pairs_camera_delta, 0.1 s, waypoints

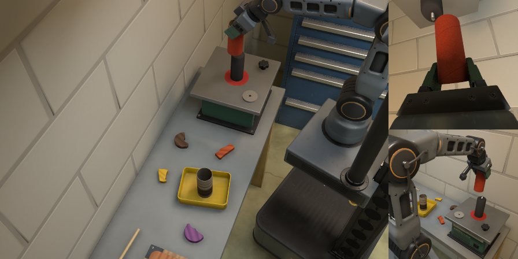R 132 -333 1360, -53 27 80, -45 71 -54, 51. Camera 1287, -4 -61 -79

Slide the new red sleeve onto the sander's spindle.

position x=+13 y=-12 z=+22 rotation rx=+0.2 ry=+0.5 rz=+0.3 grip=-2
